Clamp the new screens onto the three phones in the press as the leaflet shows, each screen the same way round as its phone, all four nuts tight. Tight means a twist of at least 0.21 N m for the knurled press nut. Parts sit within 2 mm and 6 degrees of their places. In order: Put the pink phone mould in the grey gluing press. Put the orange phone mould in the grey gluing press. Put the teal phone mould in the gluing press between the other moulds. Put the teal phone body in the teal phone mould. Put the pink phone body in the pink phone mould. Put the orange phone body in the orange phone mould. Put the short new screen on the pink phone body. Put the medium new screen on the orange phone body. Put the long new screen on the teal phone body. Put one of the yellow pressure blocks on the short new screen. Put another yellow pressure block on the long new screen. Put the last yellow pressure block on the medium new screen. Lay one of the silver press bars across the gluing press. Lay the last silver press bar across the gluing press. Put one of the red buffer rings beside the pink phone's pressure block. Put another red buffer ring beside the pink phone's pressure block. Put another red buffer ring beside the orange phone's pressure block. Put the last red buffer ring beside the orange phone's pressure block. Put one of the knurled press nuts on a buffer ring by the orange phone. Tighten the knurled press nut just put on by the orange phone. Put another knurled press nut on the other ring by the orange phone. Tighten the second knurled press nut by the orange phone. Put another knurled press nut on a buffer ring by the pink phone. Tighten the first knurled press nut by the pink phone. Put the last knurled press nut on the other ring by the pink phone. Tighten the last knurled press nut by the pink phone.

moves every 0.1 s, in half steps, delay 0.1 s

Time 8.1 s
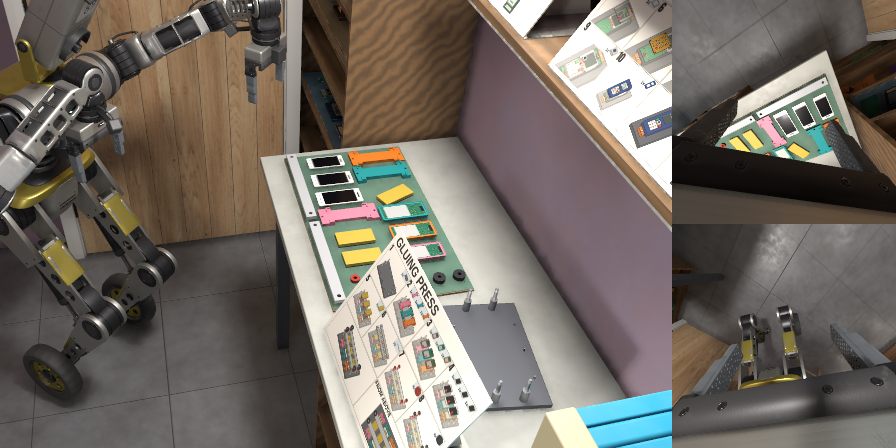C541 R385743563500600500453501412110e348721510 L471729625500600500547500588110e437706680

hold
R500496500 L500496500
R500488500e500488500 L500488500e500488500
R500474500e500474500 L500474500e501474502
R500462500e500462500 L500462500e501462502
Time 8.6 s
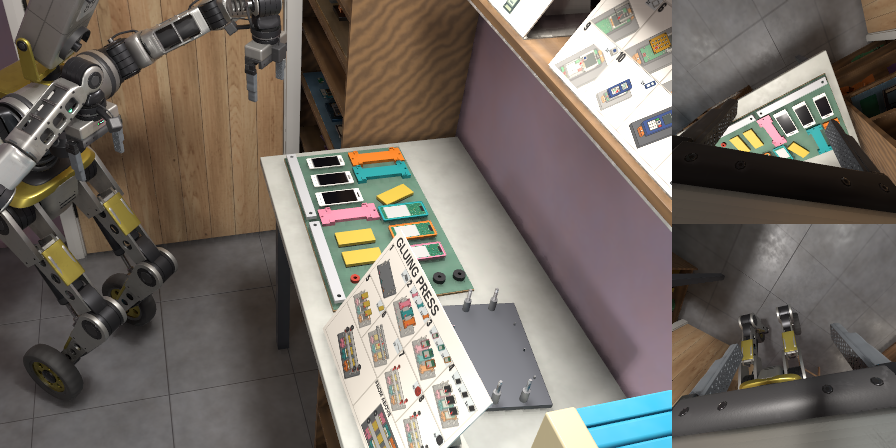C541 R385741563500600500453500412110e348720511 L471726625500600500547500588110e437705680

R500454500e500456500 L500454500e499456498
R500446500e501450502 L500446500e496452495
R500450500e501454502 L500450500e497454497
R500456500e500458500 L500458500e500458500
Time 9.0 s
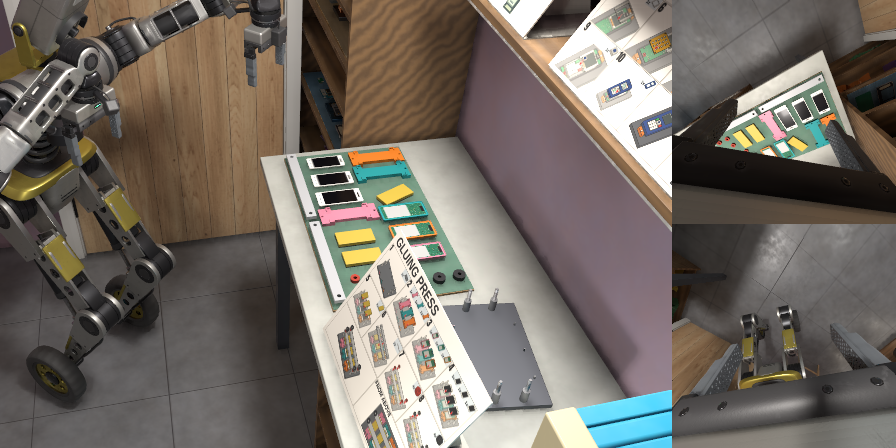C541 R385730563500600500453501412110e348711511 L470716625500600500547500588110e437695680

R500460500e500460500 L500460500e501460502
R500460500e500460500 L500458500e500460500
R500462500e500462500 L500462500e500460500
R500462500e500460500 L500462500e500460500
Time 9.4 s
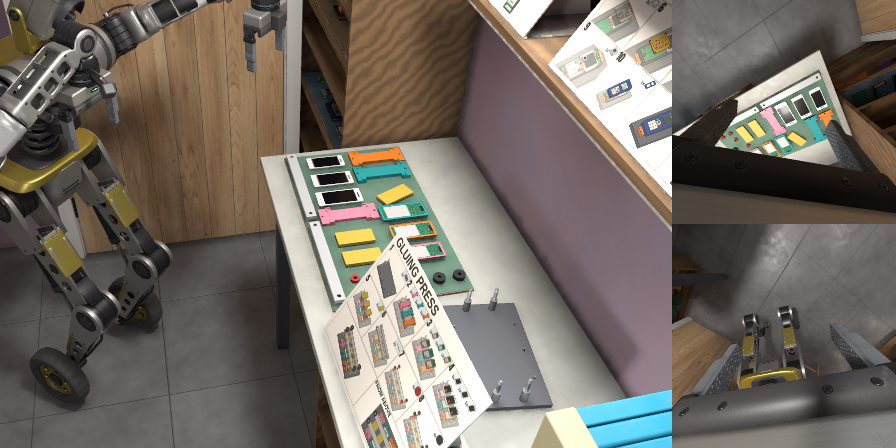C541 R385722563500600500453501412110e348702511 L470707625500600500547500588110e437686680

R500464500e500462500 L500464500e501462502
R500462500e500462500 L500462500e501462502
R500460500e500460500 L500460500e500460500
R500460500e500460500 L500460500e500460500
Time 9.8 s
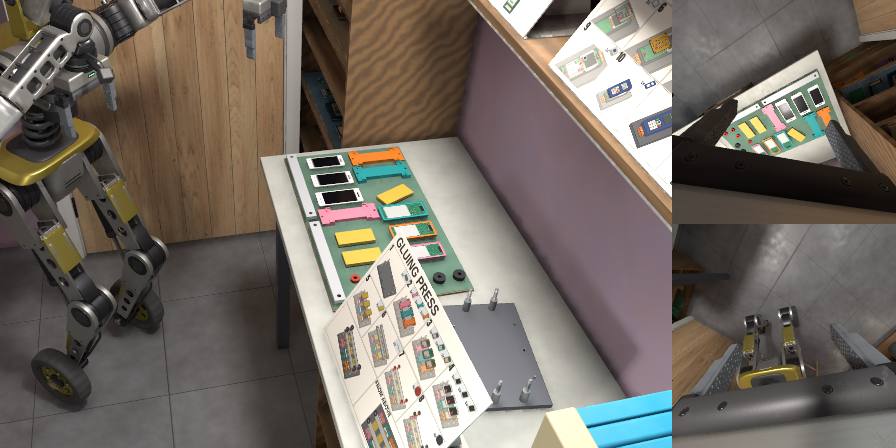C541 R385713563500600500453500412110e348693511 L470699625500600500547500588110e437678680

R500460500e500460500 L500460500e500460500
R500460500e500460500 L500460500e500460500
R500466500e499462498 L500466500e501462502
R500476500e497468497 L500476500e504468505
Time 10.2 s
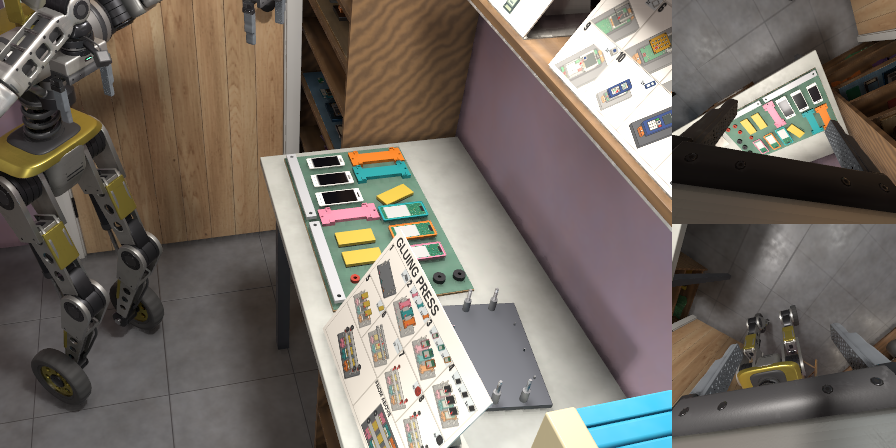C541 R385705563500600500453501412110e348685511 L470690625500600500547500588110e437669680

R500488500
L500498500
hold
L500496500
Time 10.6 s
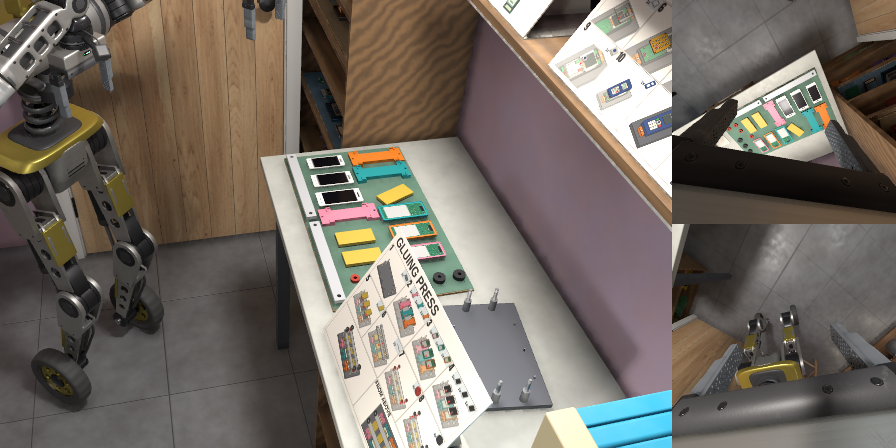C541 R385703563500600500453500412110e348681510 L471688625500600500547500588110e437665681

hold
hold
B503500496
B509500487
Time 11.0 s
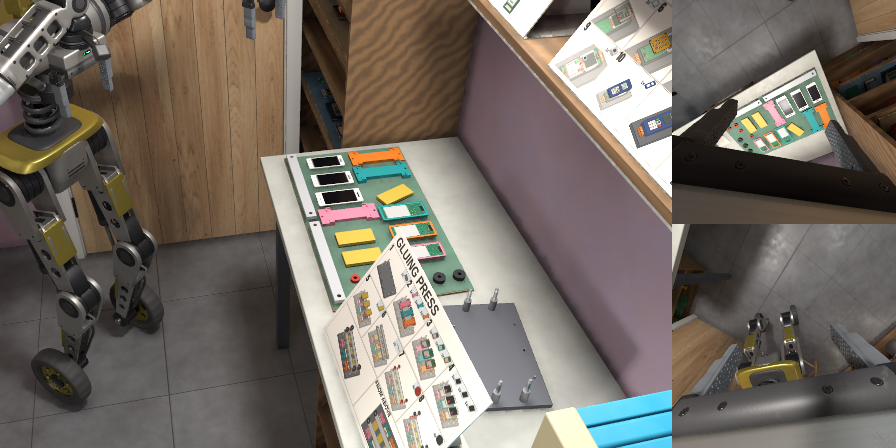C541 R385702563500600500453500412110e348681510 L471688625500600500547500588110e437665680

B516500476
L503502495 B524499465
B530499455
B536498446
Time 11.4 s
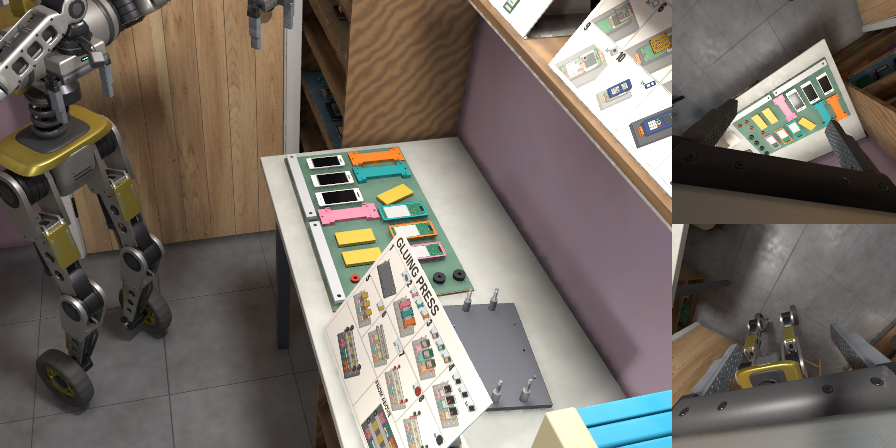C541 R386702555500600500446500416110e346680507 L476688610500600500554500584110e446665671

R499500498 L501500497 B541498438
B546497432
L500500496 B549497427
B552496423
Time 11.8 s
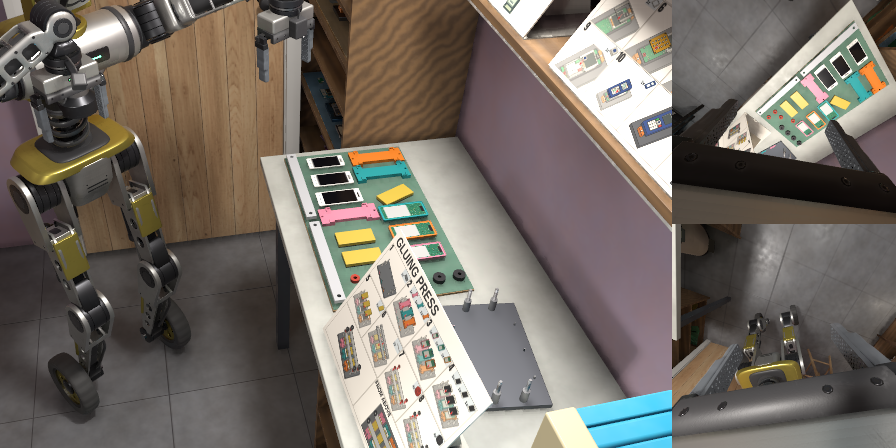C541 R386702537500600500431500428110e337680497 L485688573500600500569500573110e465665640

R499500498 B553496421
B553496421
B552496422
B550496424
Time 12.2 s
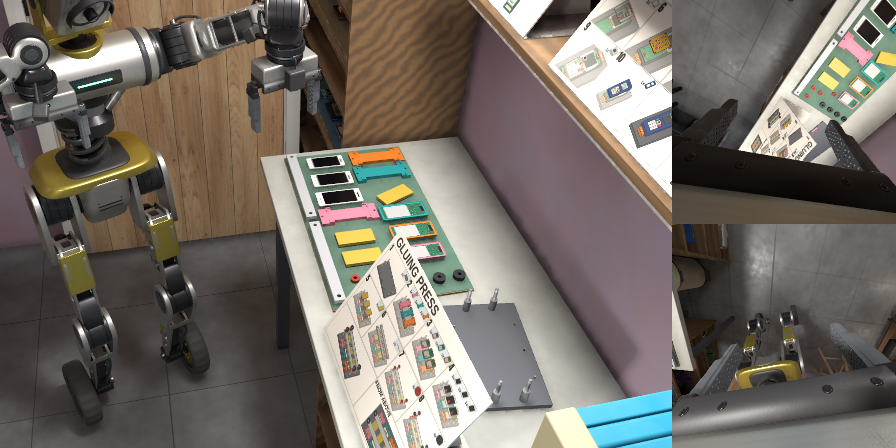C541 R381702514500600500416501446110e324680488 L486688526500600500584500554110e482665596

B548497428
B544498434
B539498442
B533498450
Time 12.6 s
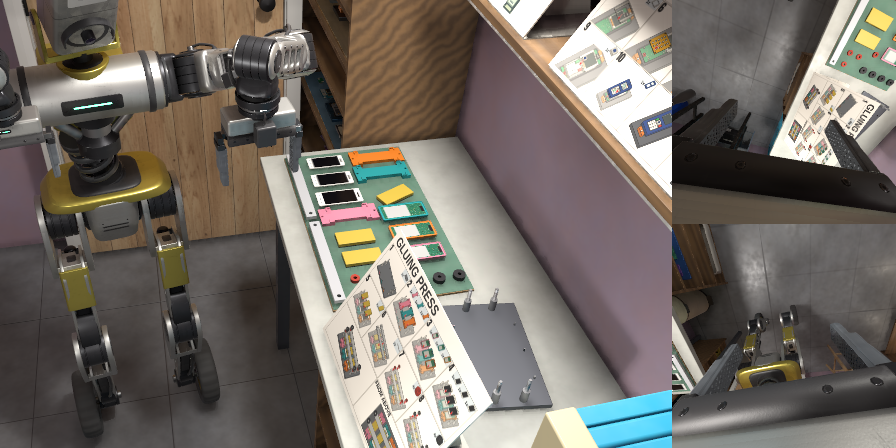C541 R372702496501600500406501465110e311681482 L477688485500600500593500536110e488665553

R499500502 B527499459
L501498503 B521499469
L503500504 B514500480
L503500504 B506500491
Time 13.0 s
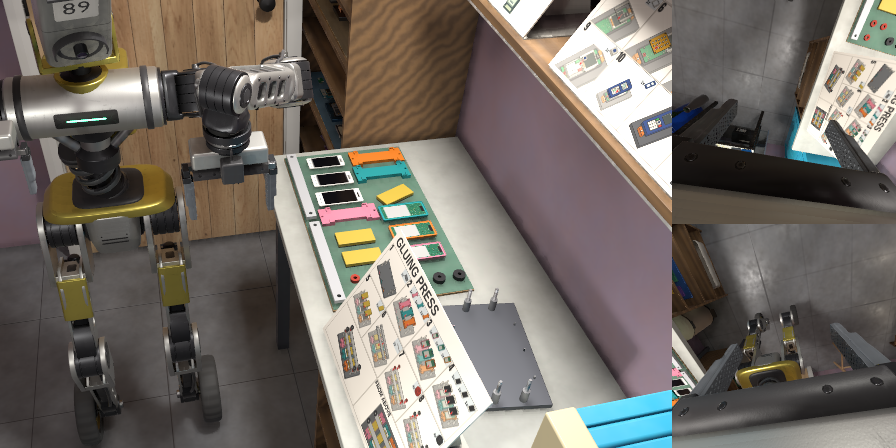C541 R366702486501600500403501476110e302681479 L469688464500600500597500525110e488665528

R501498503 B504500502
L502498505 B508500513
R503500499 B516501524
B524501535
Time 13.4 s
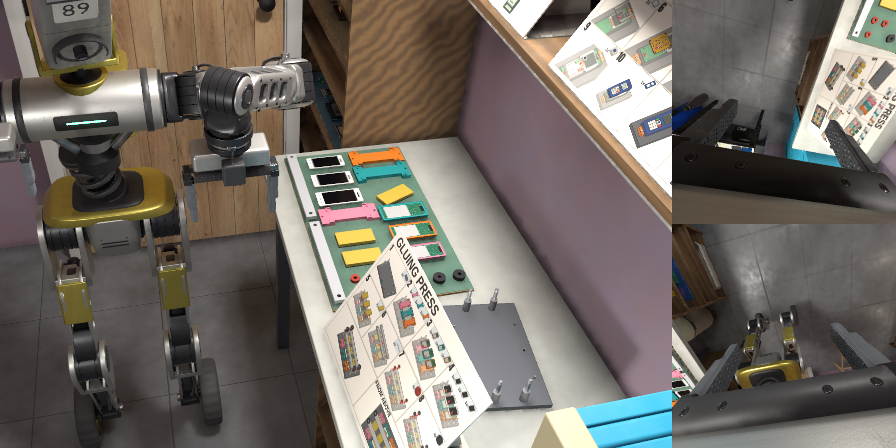C541 R367702484501600500403501474110e303680476 L471687464500600500596500526110e489665525

L504502497 B532501545
B538501554
B542502562
R504500498 L503502499 B546503568
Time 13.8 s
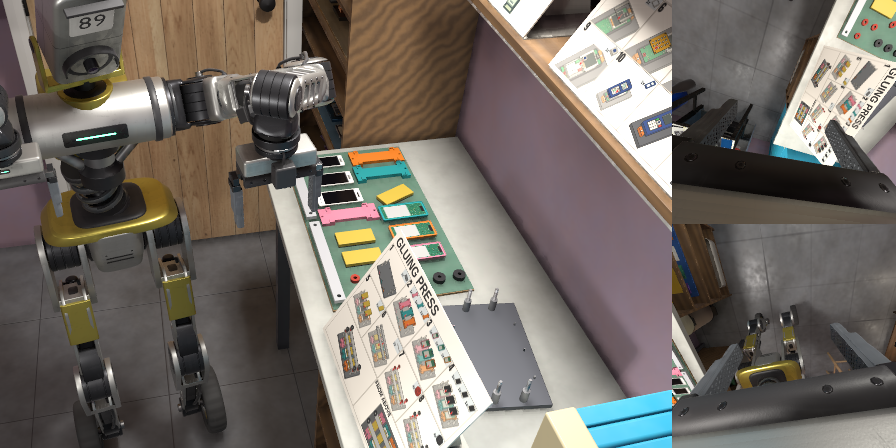C541 R384702469501600500408501460110e320680455 L490688464500600500592500540110e497665527

B550504573
B553504577
B554504579
B553504579
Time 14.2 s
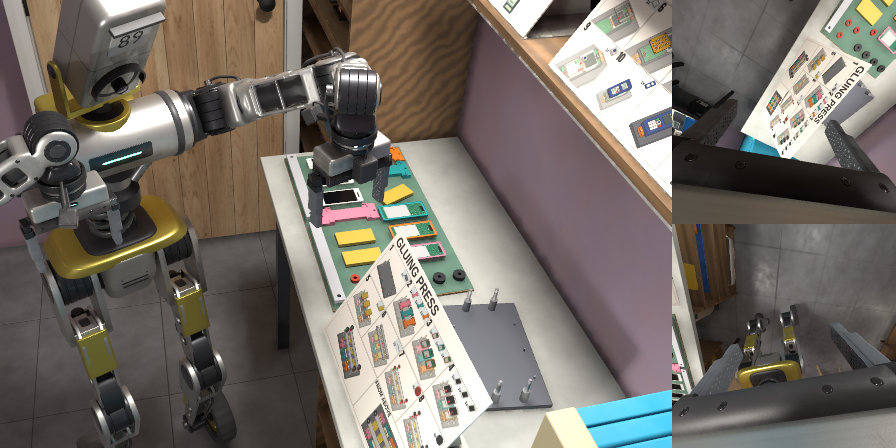C541 R415702451500600500419501441110e354680424 L519688470500600500581500559110e511665533

B552504578
B551504576
B548503571
B544502565
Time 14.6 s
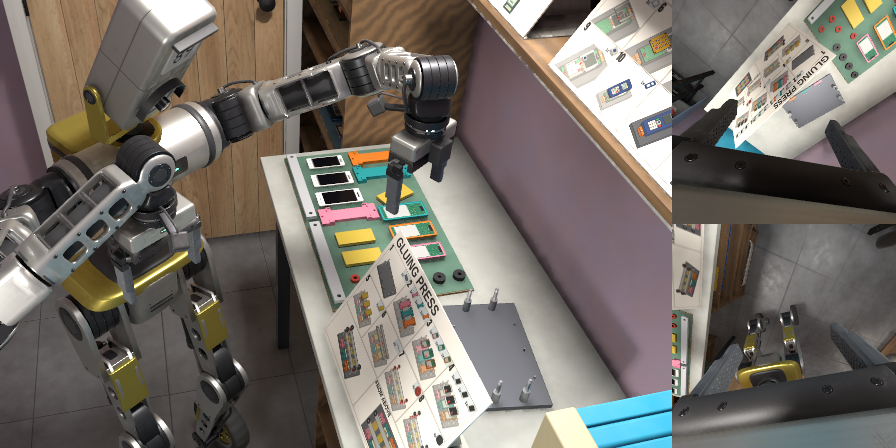C541 R449702440500600500435500424110e397680400 L546688483500600500565500576110e524665543

B539502558
B534502550
R498500501 B527501540
B520501530
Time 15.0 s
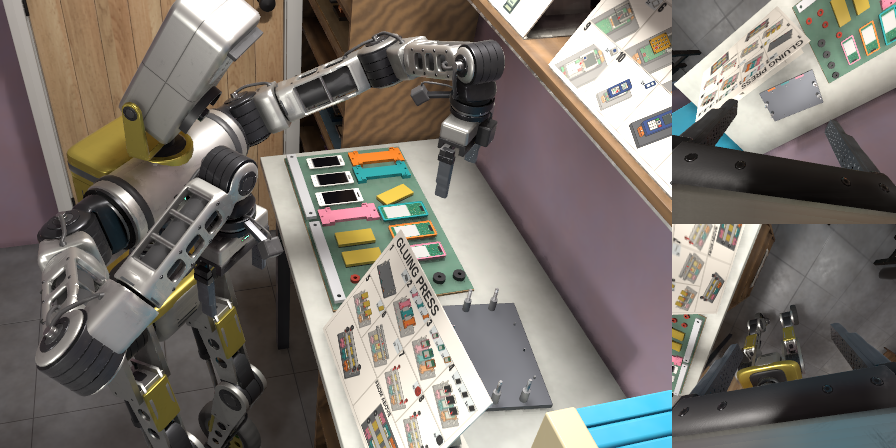C541 R475702438500600500449500414110e432680388 L564688496500600500551500586110e532665552

L496498499 B513500519
L496498499 B506500508
R496500499 L497498497
R496500499
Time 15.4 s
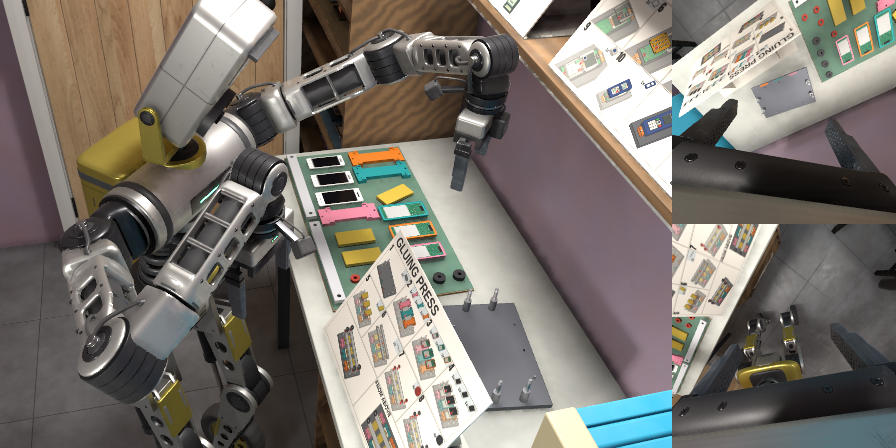C541 R483702438500600500453500412110e445680386 L568688500500600500547500588110e535665555

hold
hold
E501500
E516504
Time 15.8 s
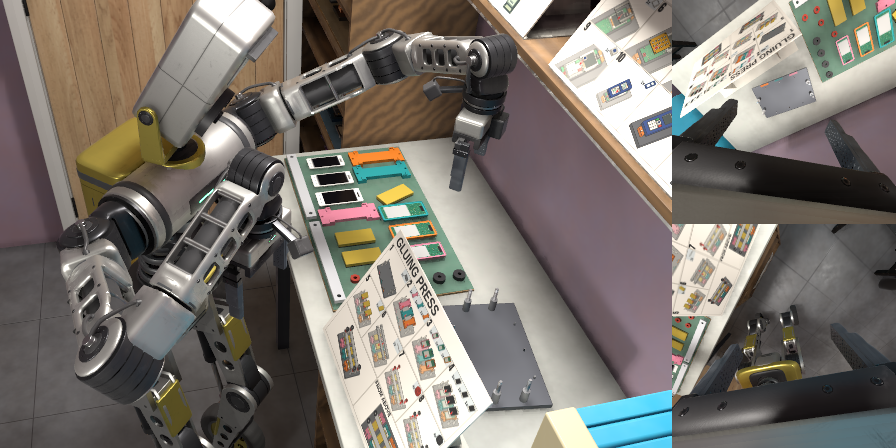C541 R482702438500600500453501412110e445681385 L568688499500600500547500588110e535665555

E544510
L500500500 E578519
E607526
E622529
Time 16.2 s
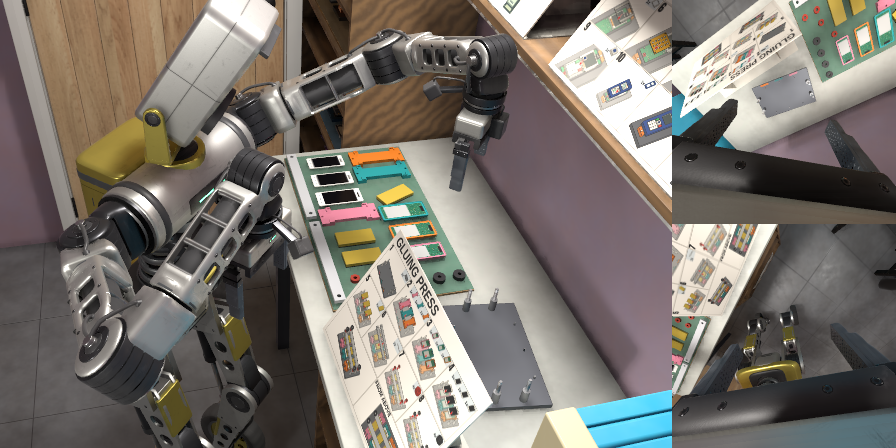C541 R482702438500600500453501412110e445681385 L568688499500600500547500588110e535665555

E619528
E599523
E564515
hold
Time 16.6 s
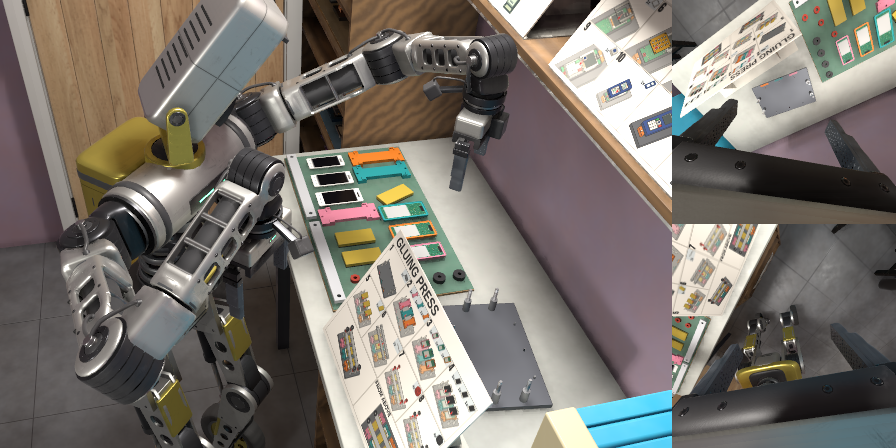C541 R482702438500600500453501412110e445681385 L568688499500600500547500588110e535665555

hold
hold
hold
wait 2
L493512514500470500460e492490525
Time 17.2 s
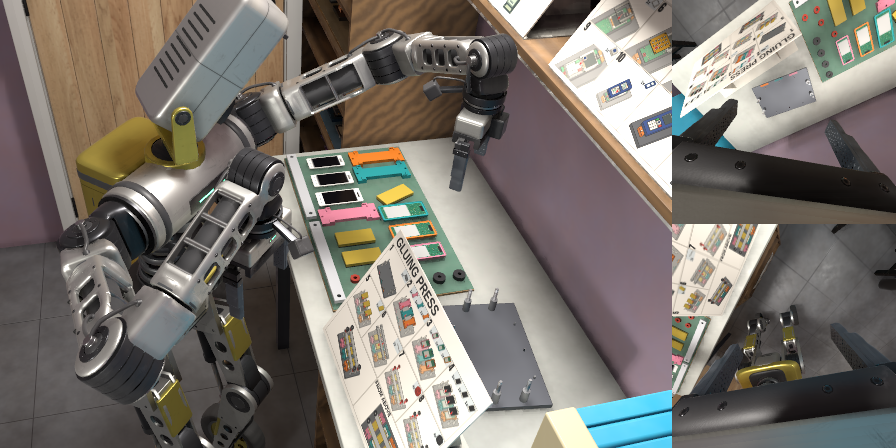C541 R482702438500600500453500412110e445681385 L568688499500600500547500588110e535665555

L487526531500438500460e483480552
L480538548500426500460e475480572
L474550561500426500476e477498585
L467562575500426500500e480522597
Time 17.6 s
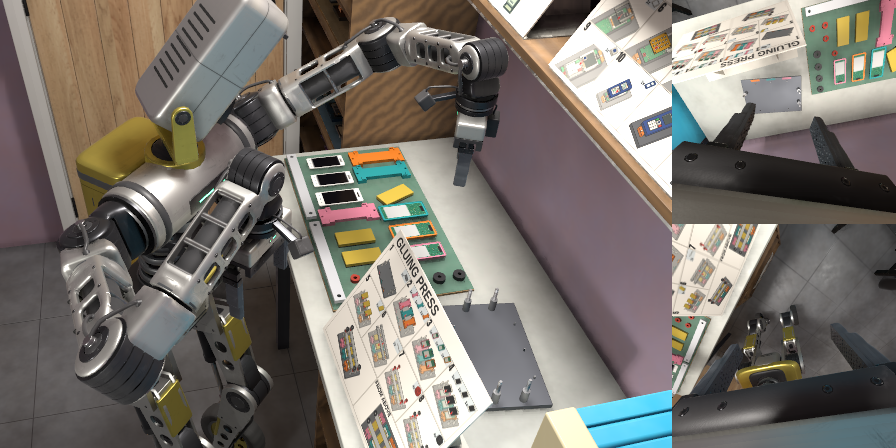C541 R482702438500600500453501412110e445681385 L565693505501600500513500599065e532662564

L463570587499426502500e476538605
L461574590499426502500
L459576591500426500500
L460576589500426500500
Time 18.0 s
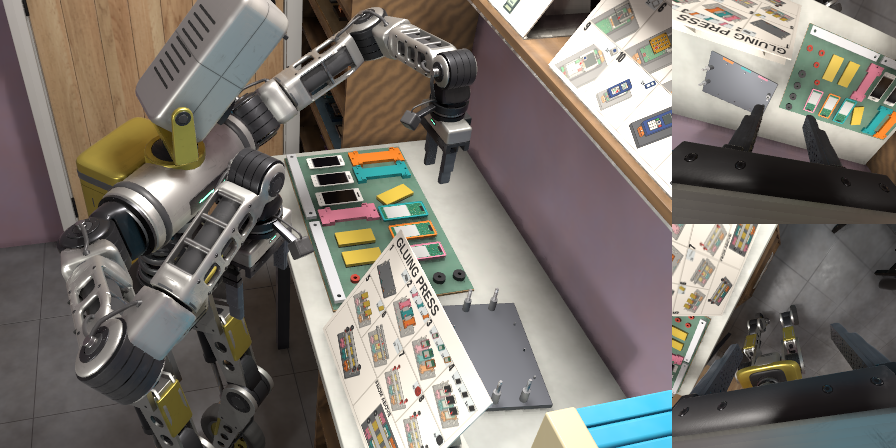C541 R482702438500600501453501412110e445681385 L558707523500600500459500591050e527669586

L460574589500426500500
L460574592502426501500
L460576592502426501500
L460576589499426502500
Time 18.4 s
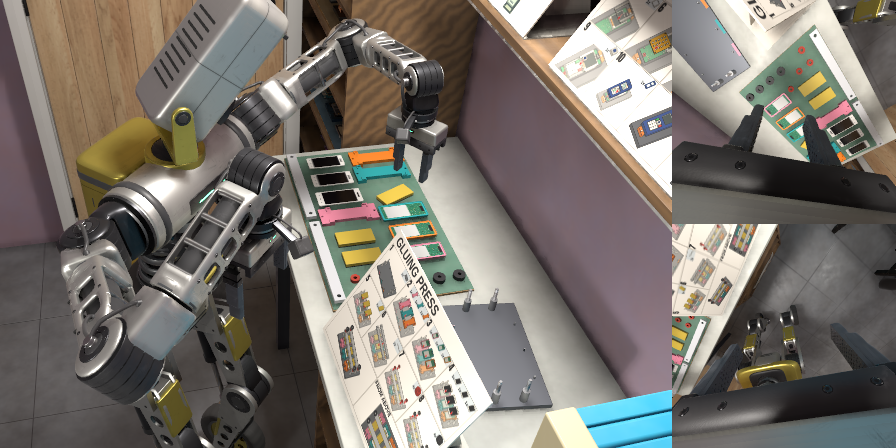C541 R482702438500600501453501412110e445681385 L549724542501600500417501556050e517686605

L460576589499426502500
L460576589502426501500e408596545
L460576589502426501500e393572538
L459576591502426501500e380542534
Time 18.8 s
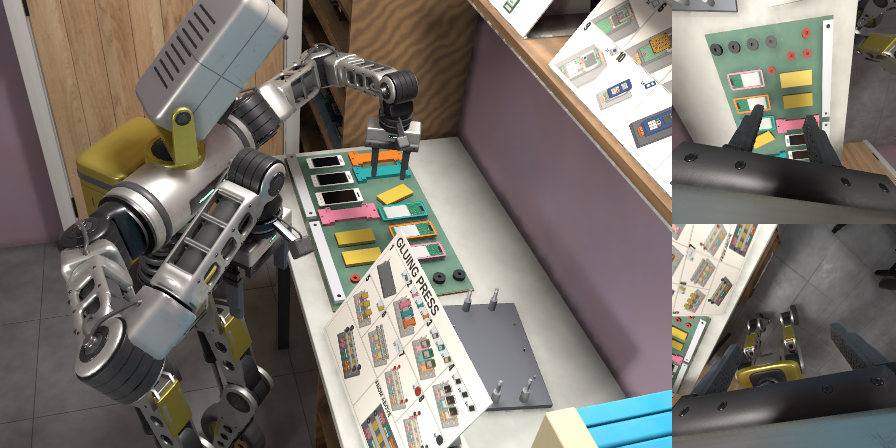C541 R482702438500600501453501412110e445681385 L540740562500600500400500504050e500708617

L461578590502426501500e378506528
L463580587502426501500e383496519
L465584583500426500500
L467590575500426500500
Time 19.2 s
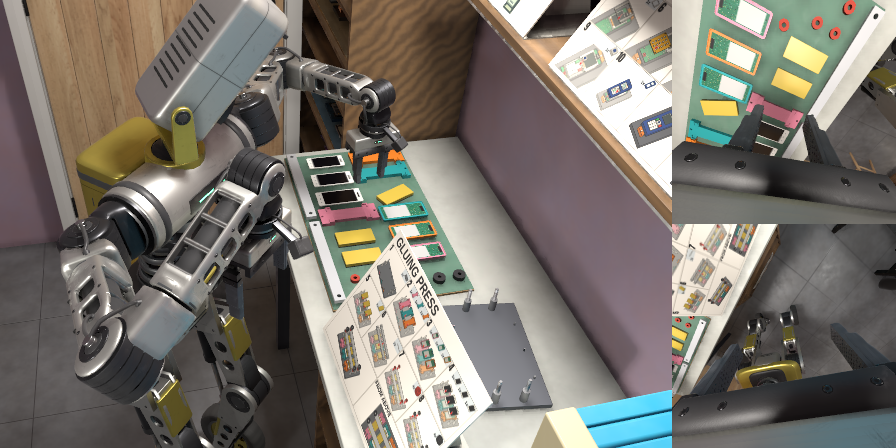C541 R482702438500600500453501412110e445681385 L531758581500600500413500450050e474713623

L470594568500428500500e428518491
L478592554500428500500e452524489
L483586538503428499500e469522491
L488576523503426499500e490504497
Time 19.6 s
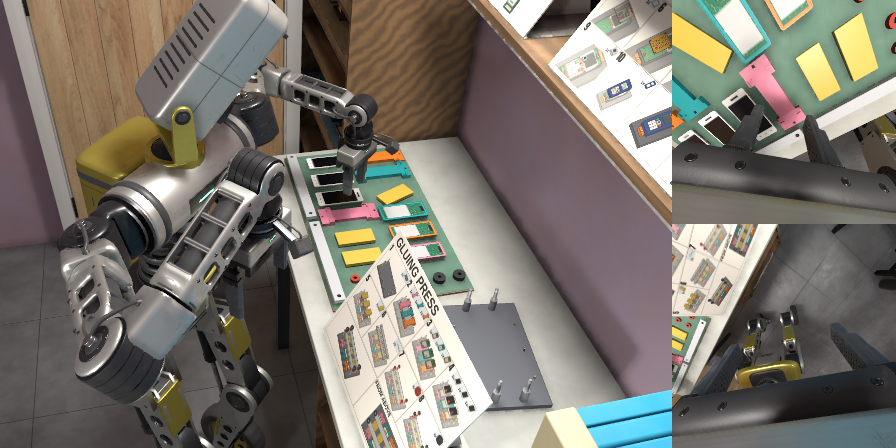C541 R482702438500600500453501412110e445681385 L525778595500600499452499412050e458716622

L494564513500426500500e507488504
L497550505500426500500e513490505
L499534502500432500500
L500518500500458500500
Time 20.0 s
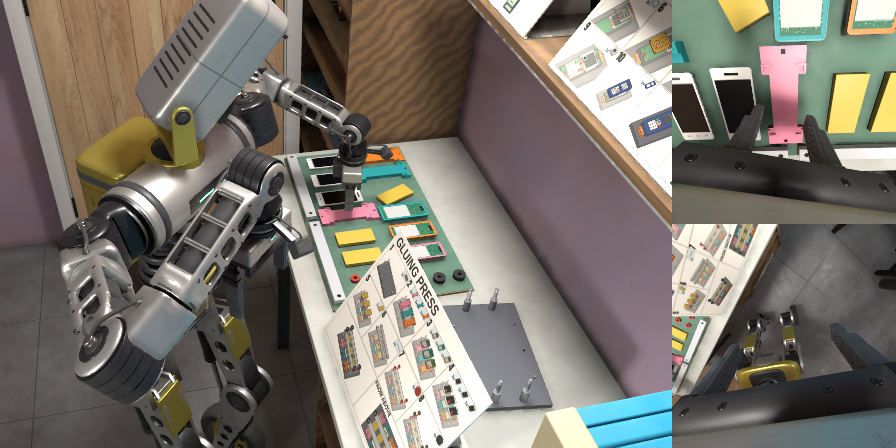C541 R482702438500600500453501412110e445681385 L523792599500600500506500400050e458716622

L500506500500484500500
hold
hold
L503510499
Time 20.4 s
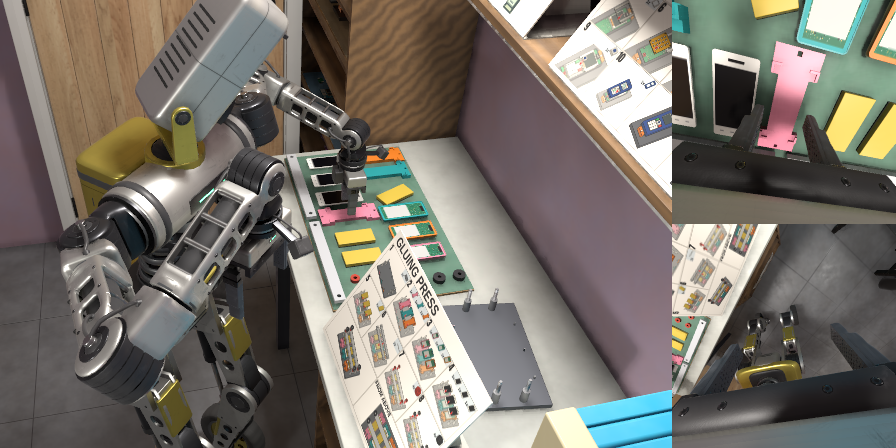C541 R482702438500600500453501412110e445681385 L523794599500600500525500403050e459717622

L503522499
L503528499501500498500
L503528499
L501522498
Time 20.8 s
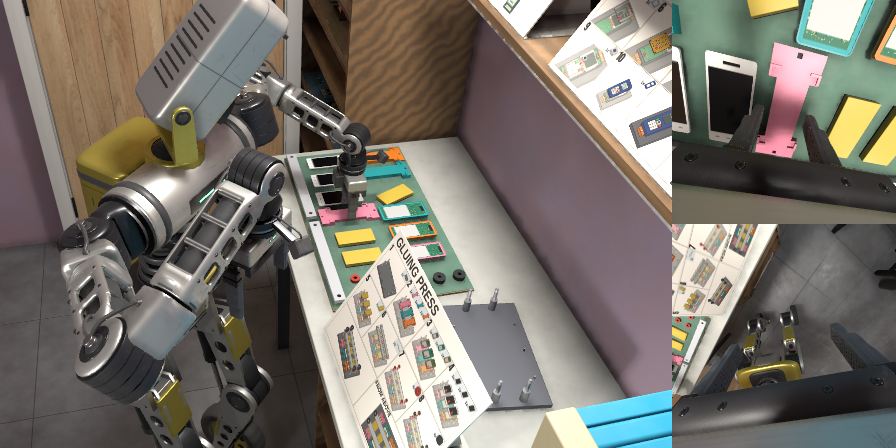C541 R482702438500600500453500412110e445681385 L524798599500600500525500403050e460718622

L500514500e501508498
L500508500
hold
L500500500
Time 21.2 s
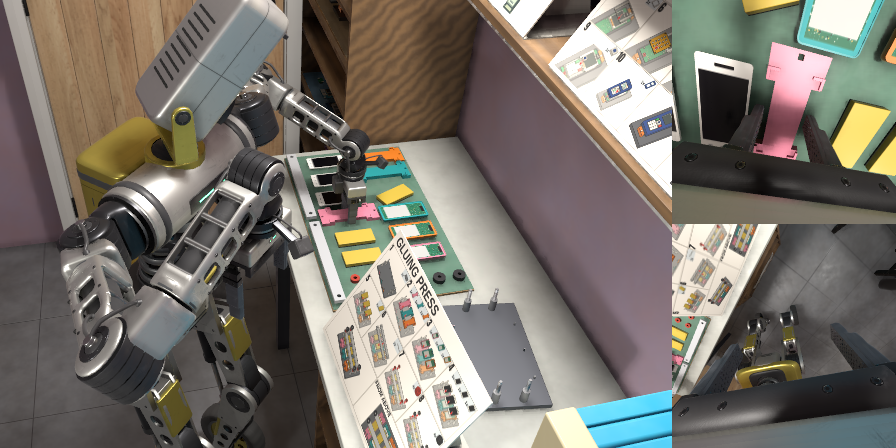C541 R482702438500600500453501412110e445681385 L524802599500600500525500403050e461719622

L500500500500500500479
hold
hold
hold
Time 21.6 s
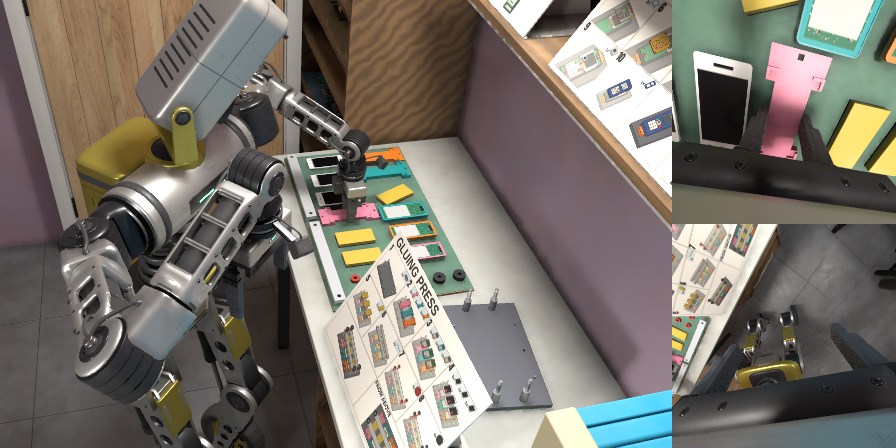C541 R482702438500600500453501412110e445681385 L524802599500600500525500403037e461719622

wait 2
L500478500
L500456500
L505432494500502500490e490486502
L513420482e501488503
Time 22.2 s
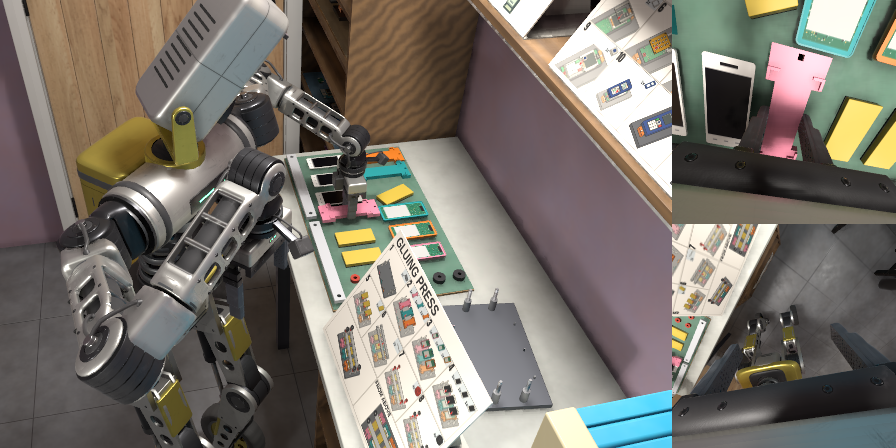C541 R482702438500600500453500412110e445681385 L524797599500600500525500403037e460717622

L538422456500504500500e539490506
L560434429e584492506
L576454411500504500500e618488501
L582472404500504500500e639466491
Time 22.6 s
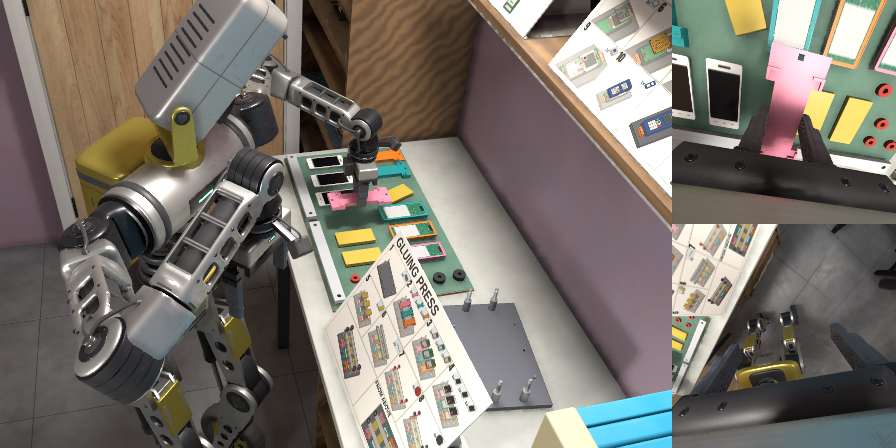C541 R482702438500600500453500412110e445681385 L531781590501600500523500403037e468715623

L582486404500504500500e648438478
L581494402500504500500
L583500398498504499500
L586498400498504499500
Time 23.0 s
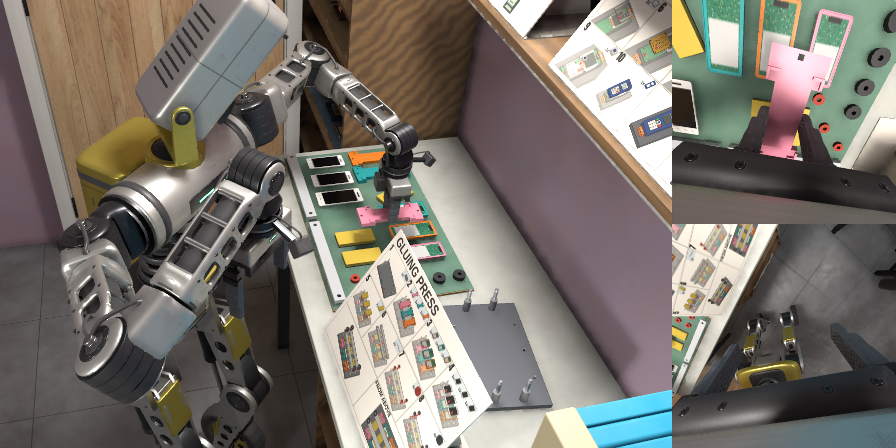C541 R482702438500600500453500412110e445680385 L549777569500600501520501402037e499705618

L585498402498504499500
L583498401499506497500
L583500401
L583500401500504500500
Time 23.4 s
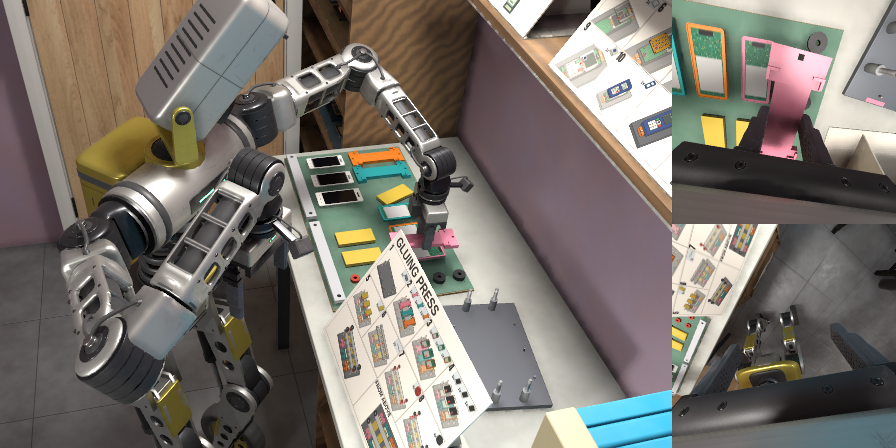C541 R482702438500600500453500412110e445681385 L567777548500600500516500401037e524697600

L584500399498504499500
L583502401499506497500
L583508405
L578514412501504498500
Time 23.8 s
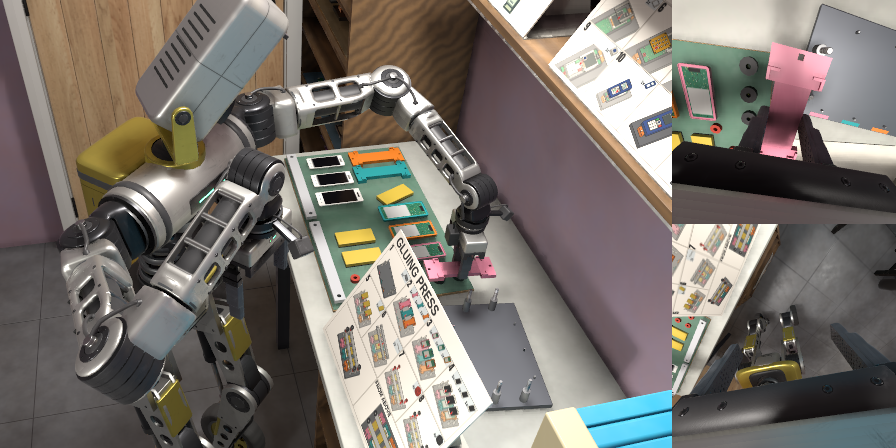C541 R482702438500600500453500412110e445681385 L585778526500600500514500401037e539698576

L558536433
L539560459499502497500
L520570483499502497500
L508568497
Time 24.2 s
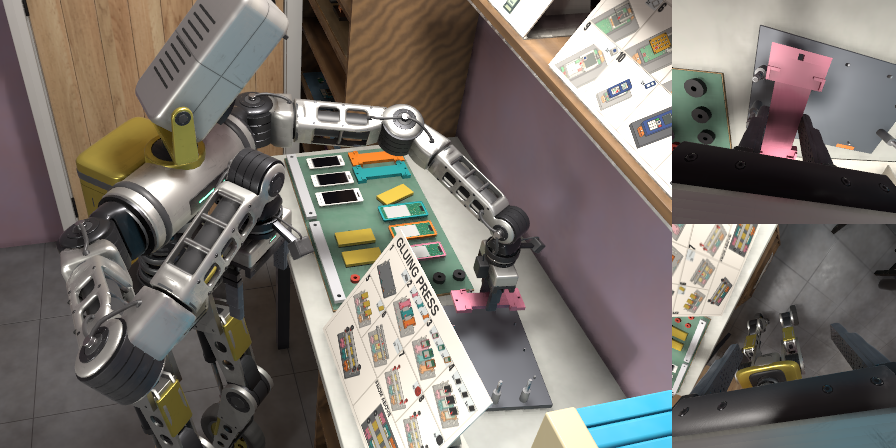C541 R482702438500600500453500412110e445681385 L598785511500600500512500401037e544706552

L503556504
L501540503
L501520503
hold
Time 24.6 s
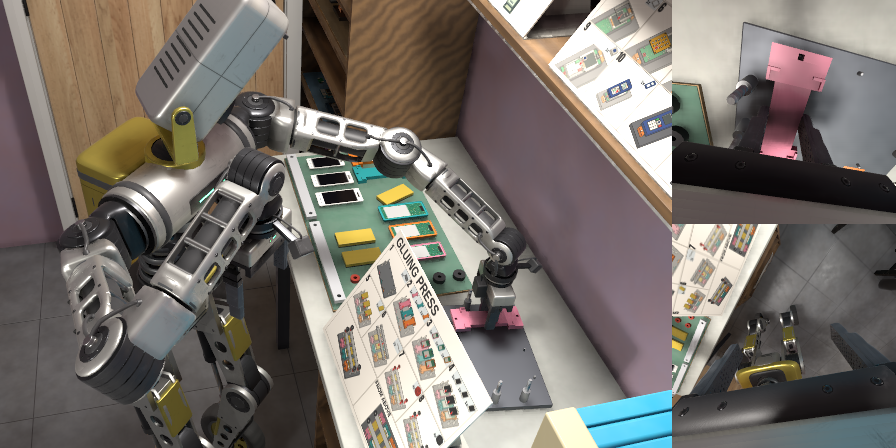C541 R482702438500600500453500412110e445681385 L599797510501600500511500401037e542714547

L501500503
hold
hold
hold
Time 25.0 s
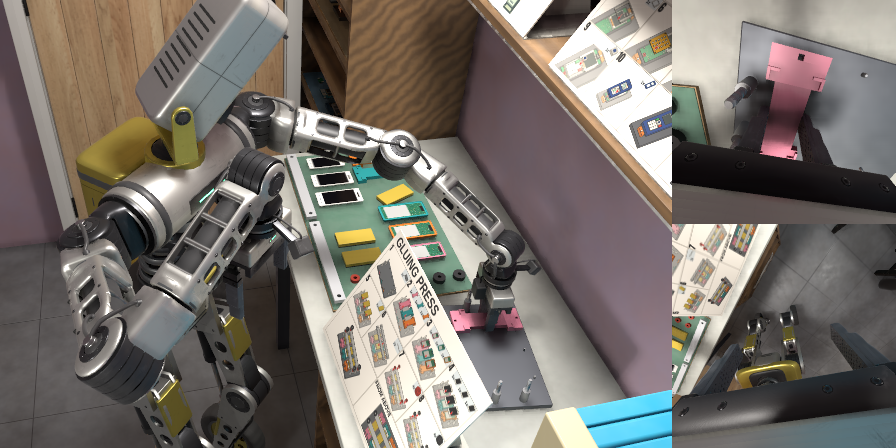C541 R482702438500600500453501412110e445681385 L598798511501600500511500401037e542715546

L500500496
L499502493
L498504495
L498506499
L500508500
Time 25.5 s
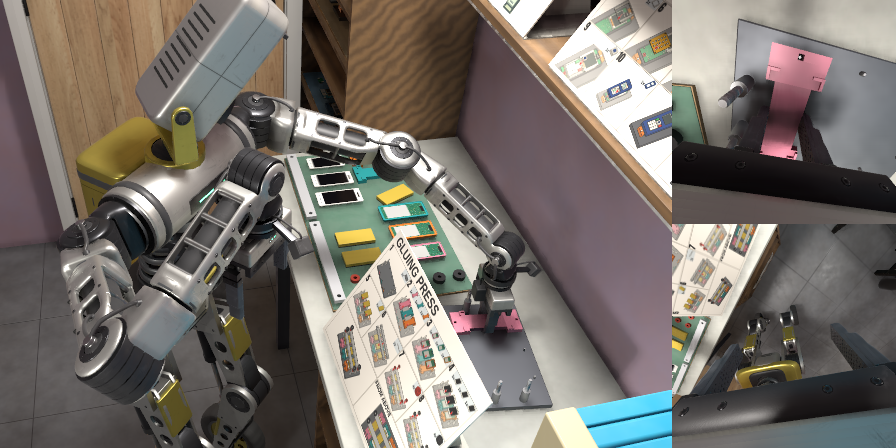C541 R482702438500600500453501412110e445681385 L598799510501600500511500401037e542716545

L500508500
L500506500
L500506500
hold
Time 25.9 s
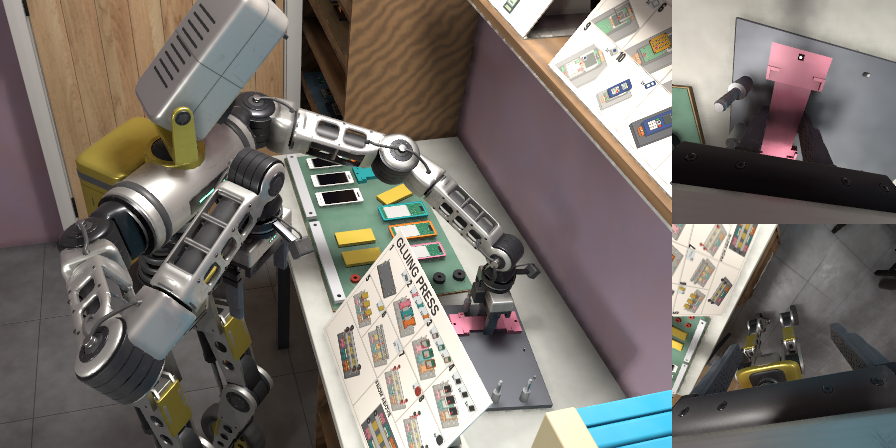C541 R482702438500600500453501412110e445681385 L598801510501600500511500401037e542717545

hold
hold
L500500500500500500510
L500500500500500500506
hold
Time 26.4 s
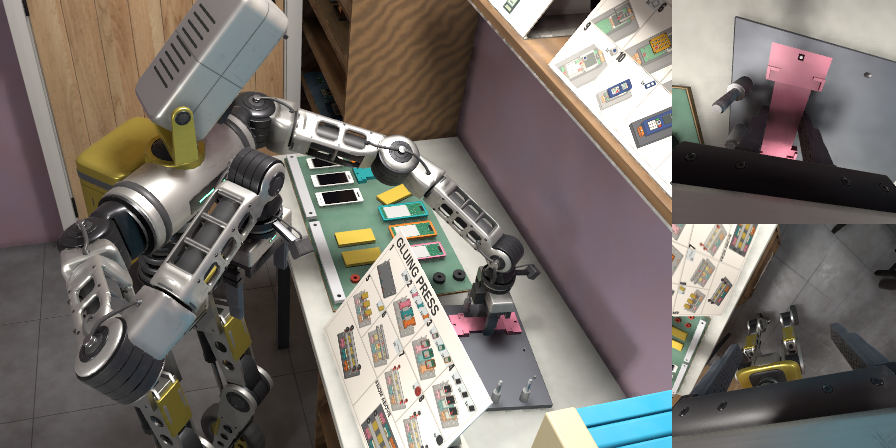C541 R482702438500600500453500412110e445681385 L598801510501600500511500401042e542717544

hold
L500490500
L500470500
L500444500
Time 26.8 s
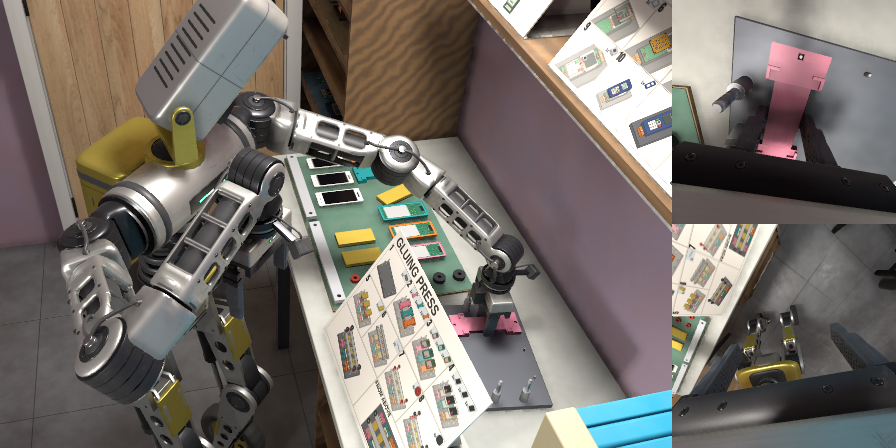C541 R482702438500600500453501412110e445681385 L598800510501600500511500401043e542717545

L500422500
L495418520499500502507
L481430555
L468452589500498500500
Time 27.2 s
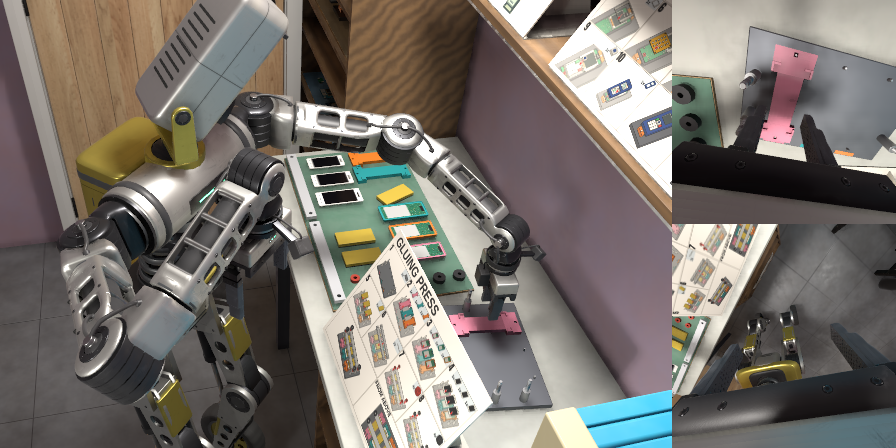C541 R482702438500600500453501412110e445681385 L598785511501600500511500401050e543707553

L460474610502496501500
L457490617
L457498622499498502500e455484607
L456500623499498502500
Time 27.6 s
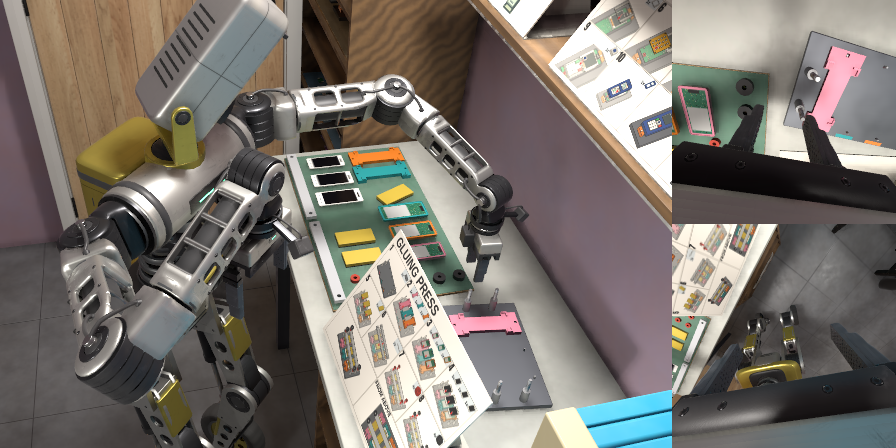C541 R482702438500600501453501412110e445681385 L590778533501600500513500401050e539700577

L457500622499496502500
L457502622
L458500620502498501500
L458500620502498501500
